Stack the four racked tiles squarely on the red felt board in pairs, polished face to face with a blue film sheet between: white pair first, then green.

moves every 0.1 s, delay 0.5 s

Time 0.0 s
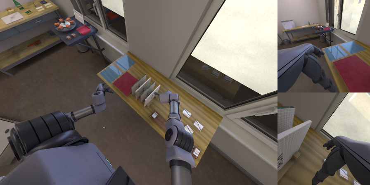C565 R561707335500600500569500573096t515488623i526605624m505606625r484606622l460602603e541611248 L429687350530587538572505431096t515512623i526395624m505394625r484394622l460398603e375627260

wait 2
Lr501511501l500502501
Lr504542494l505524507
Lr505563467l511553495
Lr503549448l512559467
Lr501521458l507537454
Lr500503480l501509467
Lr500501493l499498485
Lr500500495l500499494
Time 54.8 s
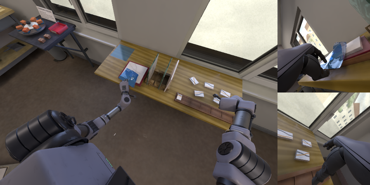C566 R661663302536593500585468543096t515488623i526605624m505606625r484606622l460602603e580591229 L469692362492570571510572431011t515471624i522435625m505457574r489460566l473463559e423653252

L501498498t500496500i500505500
L501498498t500496500i500505500
L501499497t500496500i500505500
L501500496t500496500i500505500
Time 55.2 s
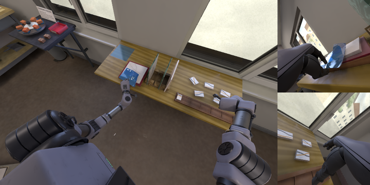C566 R661663302536593500585468543096t515488623i526605624m505606625r484606622l460602603e580591229 L471691363492570571510571431004t515467624i522439625m505457574r489460566l473463559e425653254

L501500497t500496500i500505500
L501499498t500495500i500506498
L500498499t500494500
L500497500499500501500t500495499
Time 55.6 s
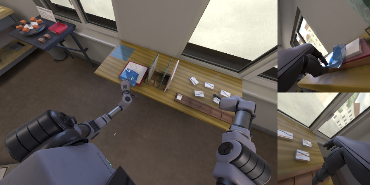C566 R661663302536593500585468543096t515488623i526605624m505606625r484606622l460602603e580591229 L471691362492570571510571431000t515462624i521445626m505457574r489460566l473463559e425653253

L500491501497501503500t501492498i499506498m500500499r500500499l500500499
L501483504495500504500t502491497m500500498r500500498l500500498
L501475506493499505500m500500497r500500497
L503469508491498507500l500499498
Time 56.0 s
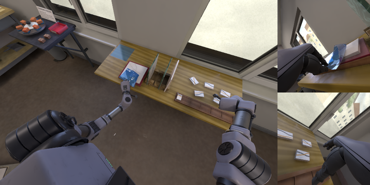C566 R661663302536593500585468543096t515488623i526605624m505606625r484606622l460602603e580591229 L471690361492570571510571431000t514461626i521450625m505457574r489460566l473463559e425653252

L504466509490498508500
L504464511489497508500m500500499
L504466512490497507500
L505467514492497506500
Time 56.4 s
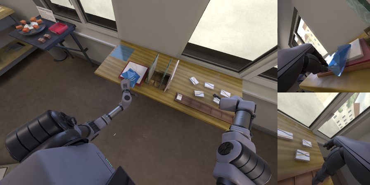C566 R661663302536593500585468543096t515488623i526605624m505606625r484606622l460602603e580591230 L471686361489573567507568427000t513461626i521451625m505456573r489460565l473463558e425653251

L505467515493496505500
L505470515494496504500r500499499
L504476512496497503500
L502484508498498502500
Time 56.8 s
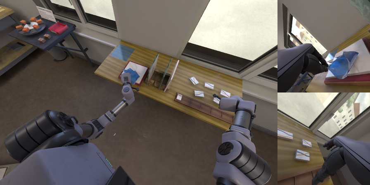C566 R661663302536593500585468543096t515488623i526605624m505606625r484606622l460602603e580591229 L472672365479581555504557418000t513460625i521451625m505456571r489460563l473462557e431654254

L500492503
L500497501
hold
hold
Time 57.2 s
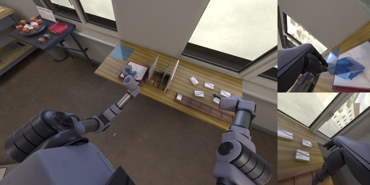C566 R661663302536593500585468542096t515488623i526605624m505606625r484606622l460602603e580591229 L474659371472584546504549413000t513460625i521451625m505456570r489459562l473462557e440653264

hold
L500500500499500500500
hold
hold
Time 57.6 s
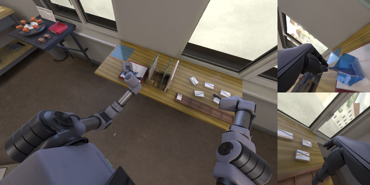C566 R661663302536593500585468543096t515488623i526605624m505606625r484606622l460602603e580591229 L474656372471584545505548412000t513460625i521451625m505456570r489459562l473462557e443652267

hold
hold
hold
hold
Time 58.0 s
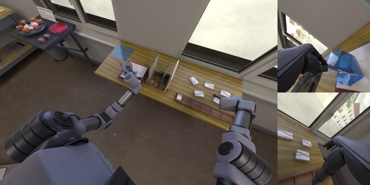C566 R661663302536593500585468543096t515488623i526605624m505606625r484606622l460602603e580591229 L474656372471585544505547412000t513460625i521451625m505456570r489459562l473462557e443652267

hold
hold
hold
L499500499 B501500500
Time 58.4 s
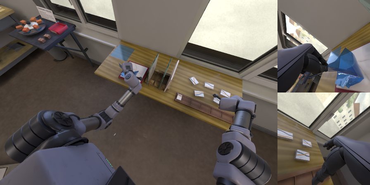C566 R661663302536593500585468543096t515488623i526605624m505606625r484606622l460602603e580591229 L474656372471585544505547412000t513460625i521451625m505456570r489459562l473462557e443652267

L497500498 B503500499
L494500496500499500500 B505500498
L492500495 B508501498
L490500493 B510501497
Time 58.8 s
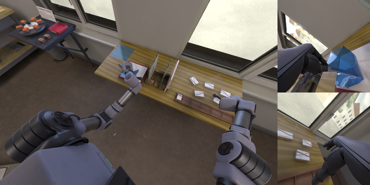C566 R661663302536593500585468543096t515488623i526605624m505606625r484606622l460602603e580591229 L474656372471585544505547412000t513460625i521451625m505456570r489459562l473462557e443652267

L488500491500499501500 B512501496
L487500490 B513501495
L486501488500499500500 B515501495
L484500488 B515501495
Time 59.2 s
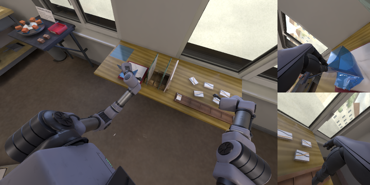C565 R665660304536593499585468541096t515488623i526605624m505606625r484606622l460602603e582588233 L478653376471585544504547412000t513460625i521451625m505456570r489459562l473462557e445649273

L484500488500499500500 B516502495
L484500487500498500500 B516502495
L485499488 B516501495
L485500488 B515501495
